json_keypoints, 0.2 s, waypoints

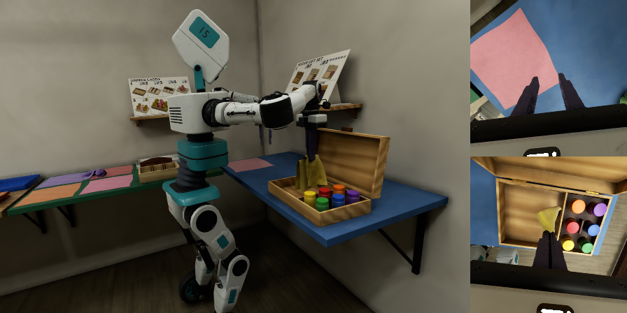R 322 -433 988, -1 -1 -100, -20 -98 1, 2. L 551 149 939, 0 0 -100, 85 -52 0, 43. Base. Camera -401 -1083 1234, 49 84 -23, 85 -51 -8
{"right": {"points": [322.1, -432.1, 1107.6, 323.7, -421.8, 987.5, 319.3, -443.7, 987.7]}, "left": {"points": [550.8, 149.0, 1059.4, 577.5, 132.5, 939.3, 523.6, 165.3, 939.4]}, "base": [0.0, 0.0, 0.000]}

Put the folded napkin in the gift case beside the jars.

{"right": {"points": [321.6, -434.2, 1100.5, 322.9, -425.1, 980.5, 318.9, -444.7, 980.6]}, "base": [-0.1, 0.0, 0.000]}
